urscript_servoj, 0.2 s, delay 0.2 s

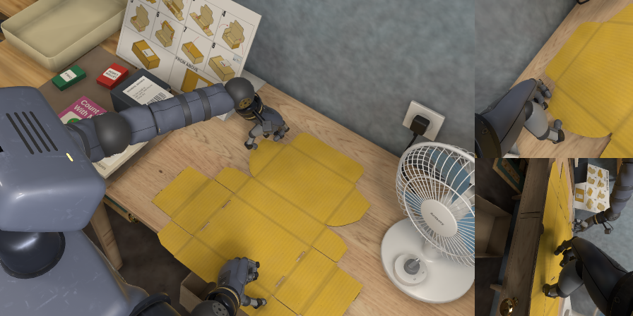R joints 9 43 -70 131 -27 -68 14, 367 -117 13, 57 -37 -73, 56 83 2, 47, tips 11 4 123, 14 88 124, 6 44 75, -10 40 66, -21 39 60. L joints 55 10 -48 46 43 -61 6, 688 107 5, -19 1 -98, -93 32 18, 34, tips 16 -13 110, 15 -81 110, 6 -44 74, -10 -40 66, -21 -39 60. Torso joints 679. Base. Camera -30 -393 1116, 46 38 -80, 64 -77 1
servoj([0.1655, 0.7465, -1.2137, 2.2833, -0.4793, -1.1813, 0.2447]) # right
rq_move(131) # right
set_thumb([0.011, 0.004, 0.123]) # right
set_index([0.014, 0.088, 0.124]) # right
set_middle([0.006, 0.044, 0.075]) # right
set_ring([-0.010, 0.040, 0.066]) # right
set_little([-0.021, 0.039, 0.060]) # right
servoj([0.9685, 0.1690, -0.8454, 0.7968, 0.7467, -1.0598, 0.1115]) # left
rq_move(165) # left
set_thumb([0.016, -0.013, 0.110]) # left
set_index([0.015, -0.081, 0.110]) # left
set_middle([0.006, -0.044, 0.074]) # left
set_ring([-0.010, -0.040, 0.066]) # left
set_little([-0.021, -0.039, 0.060]) # left
set_torso([0.679])
set_base([0.000, 0.000, 0.0000])

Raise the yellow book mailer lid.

servoj([0.1713, 0.7462, -1.2161, 2.2613, -0.4536, -1.1722, 0.2403]) # right
set_thumb([0.014, 0.006, 0.123]) # right
set_index([0.021, 0.093, 0.124]) # right
set_middle([0.006, 0.043, 0.075]) # right
servoj([0.9570, 0.2071, -0.8426, 0.9187, 0.7366, -1.1359, 0.1652]) # left
set_index([0.015, -0.081, 0.111]) # left
set_torso([0.678])
set_base([0.000, 0.000, -0.0003])
